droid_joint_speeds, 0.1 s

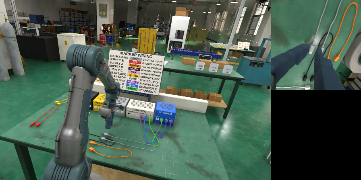R joints 11 19 115 0 62 -91, 424 -76 870, -27 5 -96, -95 17 28, 21. Torso joints 44. Base. Camera -337 -197 1481, 91 -3 -41, 0 -100 8

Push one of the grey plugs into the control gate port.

[-0.13, -0.03, 0.19, 0.04, -0.16, 0.11, 0.77, 0.000, 0.000, 0.000, 0.00]
